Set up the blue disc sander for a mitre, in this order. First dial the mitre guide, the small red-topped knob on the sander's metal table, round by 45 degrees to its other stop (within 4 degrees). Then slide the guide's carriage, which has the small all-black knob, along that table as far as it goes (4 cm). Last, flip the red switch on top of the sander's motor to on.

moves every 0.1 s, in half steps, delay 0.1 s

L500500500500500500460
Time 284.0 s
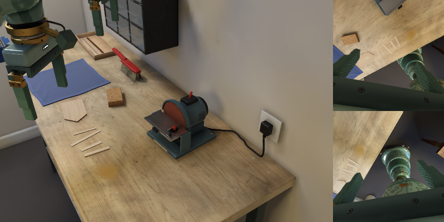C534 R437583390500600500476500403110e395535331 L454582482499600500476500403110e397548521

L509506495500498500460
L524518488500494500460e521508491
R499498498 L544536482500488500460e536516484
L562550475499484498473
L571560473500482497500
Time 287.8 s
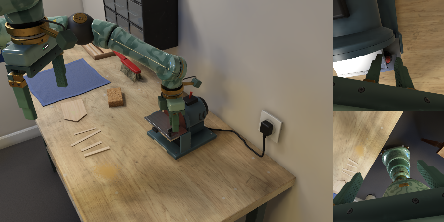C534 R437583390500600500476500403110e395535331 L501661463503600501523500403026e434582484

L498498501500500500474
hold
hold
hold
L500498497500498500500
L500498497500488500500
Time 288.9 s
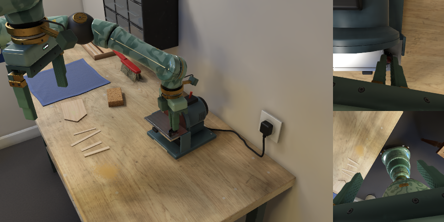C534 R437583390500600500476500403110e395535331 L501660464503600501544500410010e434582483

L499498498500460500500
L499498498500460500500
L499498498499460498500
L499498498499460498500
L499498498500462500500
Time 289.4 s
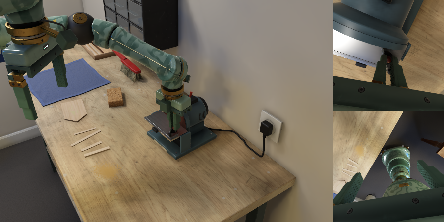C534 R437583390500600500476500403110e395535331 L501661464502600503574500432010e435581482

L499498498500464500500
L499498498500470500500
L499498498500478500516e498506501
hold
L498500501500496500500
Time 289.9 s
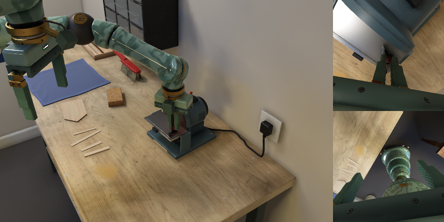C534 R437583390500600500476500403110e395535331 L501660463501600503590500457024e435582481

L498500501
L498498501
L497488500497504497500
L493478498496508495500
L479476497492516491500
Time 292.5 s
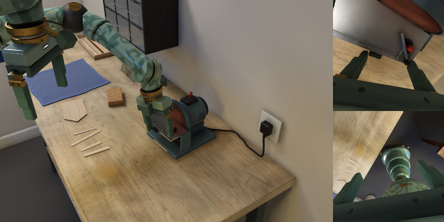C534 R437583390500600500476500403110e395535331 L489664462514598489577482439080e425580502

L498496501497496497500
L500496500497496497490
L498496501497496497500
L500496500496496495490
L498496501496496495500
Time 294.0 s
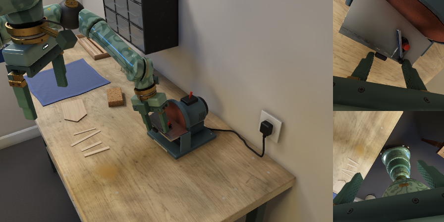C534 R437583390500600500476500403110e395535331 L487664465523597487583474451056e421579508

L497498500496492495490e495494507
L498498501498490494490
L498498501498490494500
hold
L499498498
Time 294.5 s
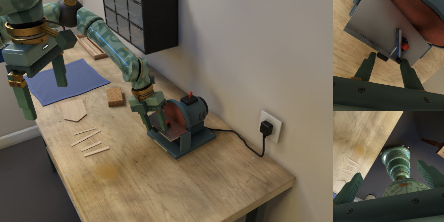C534 R437583390500600500476500403110e395535331 L487664465527595487586470458050e420578510

L499498498499498498492
L500498497499498498490
L500498497
L500498497499502498500
hold
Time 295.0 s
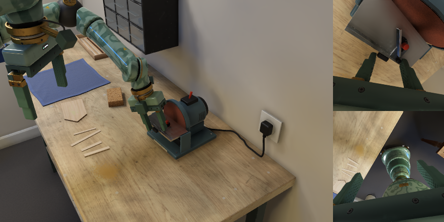C534 R437583390500600500476500403110e395535331 L487664466528595487586470459049e420578510

hold
hold
L500498497499502498513
hold
hold
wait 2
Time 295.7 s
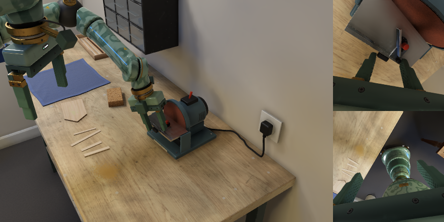C534 R437583390500600500476500403110e395535331 L487664466527595486586470459048e420578510

hold
L498492501503500500500
L498476501506502501500
L501458502509506498500
L502444506513510497500
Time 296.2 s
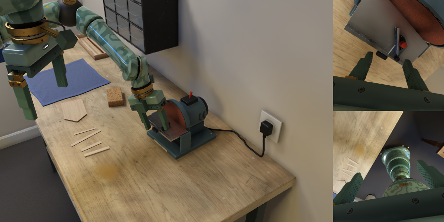C534 R437583390500600500476500403110e395535331 L487661465527595488585470458061e420577511

L506432513519512498460
L512424521524516498460
L521426529527518498460
L532436536528518500471e510468481
L547452544528518500500e517474473
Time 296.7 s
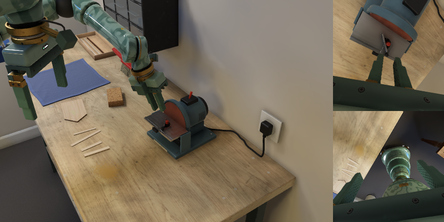C534 R437583390500600500476500403110e395535331 L490644470529596501578477442021e419570511

L560468551527518498500
L567482556524516498500
L571490558522514498500
L571496558520512496500
L570500556517512496500
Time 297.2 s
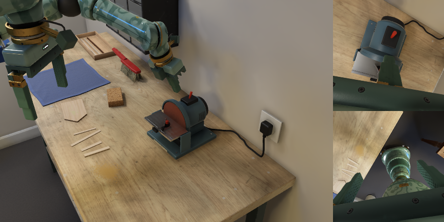C534 R437583390500600500476500403110e395535331 L506636483532593518568491427000e425568502

L562508550516510497500
L550518539513508497500
L533528524510506497500
L516534513
L501532502
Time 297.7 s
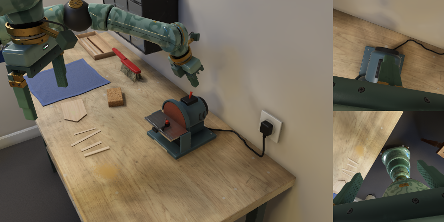C534 R437583390500600500476500403110e395535331 L521639495535590527561500421000e431576491

L495526497
L488514492
L481502487
L479494484
L478496482e491480515
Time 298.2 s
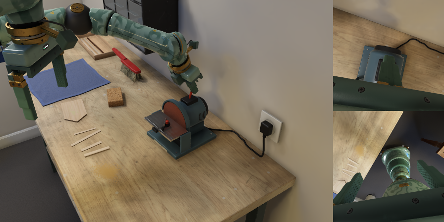C534 R437583390500600500476500403110e395535331 L519645493536589527561500421000e431577492

L481498487
hold
hold
hold
hold
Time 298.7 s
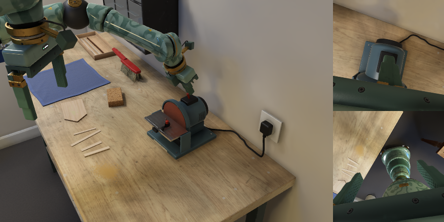C534 R437583390500600500476500403110e395535331 L516644491536589527561500421000e430574495

hold
hold
hold
hold
hold
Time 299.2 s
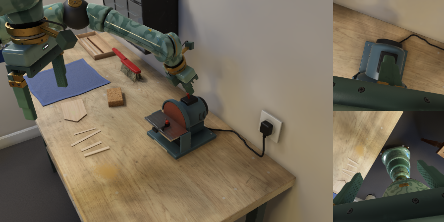C534 R437583390500600500476500403110e395535331 L516644491536589527561500421000e430574495

L497482497
L493462495500500500540
L481442487498500504540
L468430477494500508540
L456428466492500512540
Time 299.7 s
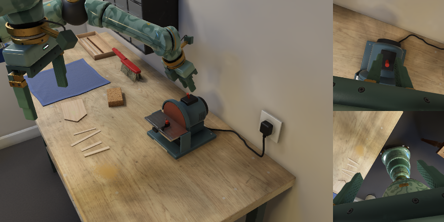C534 R437583390500600500476500403110e395535331 L514637490535590527561500421039e428571497

L447434461489500515540
L441444453487500516533
L438452453488500517500e485464510
L447462458490500516500e487466503
L460474471492500512500e493482504
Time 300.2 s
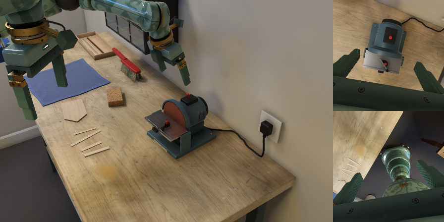C534 R437583390500600500476500403110e395535331 L501621479524595518561500421110e423561502

L478488482e497494503
Le502498499
L497498500498500501500
hold
hold
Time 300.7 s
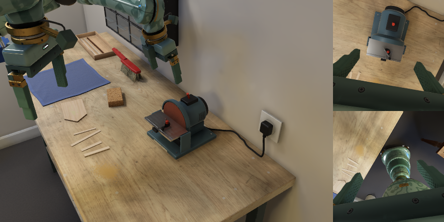C534 R437583390500600500476500403110e395535331 L495618475519597514561500421110e422558502

hold
hold
hold
hold
hold
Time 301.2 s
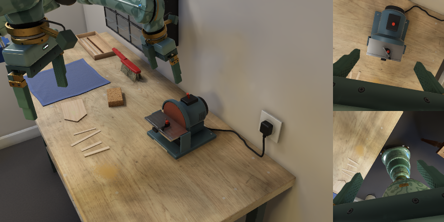C534 R437583390500600500476500403110e395535331 L495618475518597514561500421110e422558502

hold
hold
hold
hold
hold
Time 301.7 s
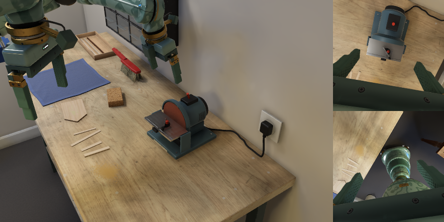C534 R437583390500600500476500403110e395535331 L495618475518597514561500421110e422558502

hold
hold
hold
hold
hold
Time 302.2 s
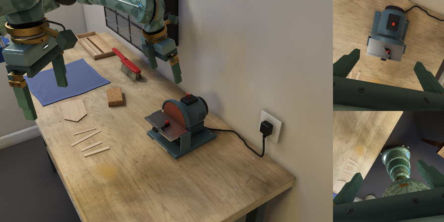C534 R437583390500600500476500403110e395535331 L495618475518597514561500421110e422558502

hold
hold
hold
hold
hold
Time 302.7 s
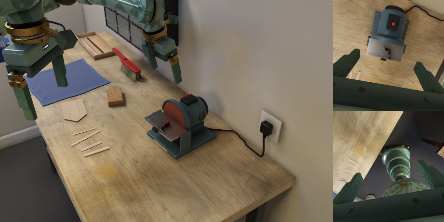C534 R437583390500600500476500403110e395535331 L495618475518597514561500421110e422558502

hold
hold
hold
hold
hold
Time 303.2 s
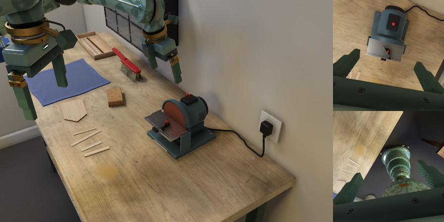C534 R437583390500600500476500403110e395535331 L495618475518597514561500421110e422558502

hold
hold
hold
hold
hold
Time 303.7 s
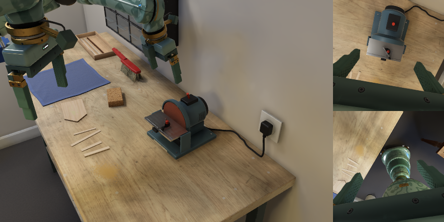C534 R437583390500600500476500403110e395535331 L495618475518597514561500421110e422558502

hold
hold
hold
hold
hold
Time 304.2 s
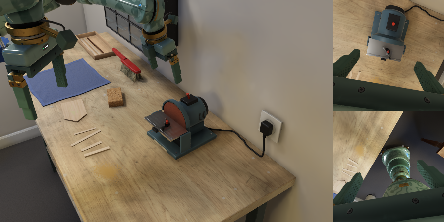C534 R437583390500600500476500403110e395535331 L495618475518597514561500421110e422558502

hold
hold
hold
hold
hold
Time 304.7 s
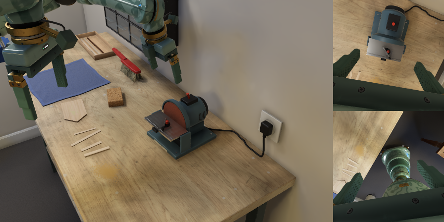C534 R437583390500600500476500403110e395535331 L495618475518597514561500421110e422558502

hold
hold
hold
hold
hold
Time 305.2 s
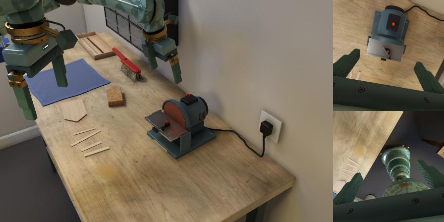C534 R437583390500600500476500403110e395535331 L495618475518597514561500421110e422558502

hold
hold
hold
hold
hold
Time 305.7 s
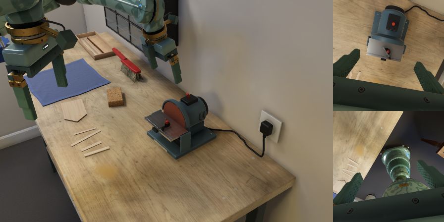C534 R437583390500600500476500403110e395535331 L495618475518597514561500421110e422558502

done
